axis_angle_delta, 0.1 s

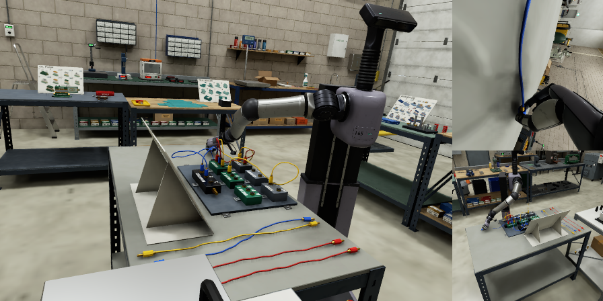R -333 -585 15, -74 -9 -67, 12 -99 0, 2, tips 13 29 104, 13 51 105, 5 37 59, -8 34 53. Base. Camera 1284 -617 503, -96 7 -29, 4 100 8

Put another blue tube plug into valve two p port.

position: 0.0 0.0 3.5; rotation: 0.00 -0.90 -0.43 2.9; gripper: 0.0; thumb: 0.1 1.3 -0.5; index: 0.2 -1.2 -0.5; middle: 0.0 0.0 -0.3; ring: 0.0 0.0 -0.2
base: 0.0 0.0 0.0
